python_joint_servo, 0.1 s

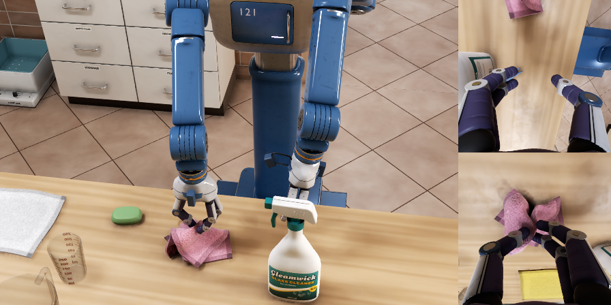R joints 115 -17 58 10 -55 -82, 660 -68 67, 0 2 -100, -4 100 2, 5, tips 0 -16 145, 12 10 145, -12 1 147. L joints 131 -7 82 22 -47 -6, 617 129 116, 2 -21 -98, -100 -6 0, 54, tips 0 36 146, 12 -35 147, -12 -36 147. Torso joints 778. Camera 1586 227 1113, -73 -17 -66, -19 98 -5
right.servo_j([2.015, -0.301, 1.017, 0.172, -0.958, -1.432])
right.gripper.move(0.005)
right.move_thumb(0.000, -0.016, 0.145)
right.move_index(0.012, 0.010, 0.145)
right.move_middle(-0.012, 0.001, 0.147)
left.servo_j([2.279, -0.121, 1.433, 0.387, -0.825, -0.107])
left.gripper.move(0.054)
left.move_thumb(0.000, 0.036, 0.146)
left.move_index(0.012, -0.035, 0.147)
left.move_middle(-0.012, -0.036, 0.147)
torso.move(0.778)

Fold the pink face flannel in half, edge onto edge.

right.servo_j([2.013, -0.304, 1.015, 0.164, -0.960, -1.423])
right.gripper.move(0.000)
right.move_thumb(0.000, -0.009, 0.142)
right.move_index(0.012, 0.008, 0.144)
right.move_middle(-0.012, -0.007, 0.143)
left.servo_j([2.279, -0.121, 1.432, 0.387, -0.826, -0.107])
left.gripper.move(0.055)
left.move_middle(-0.012, -0.035, 0.147)
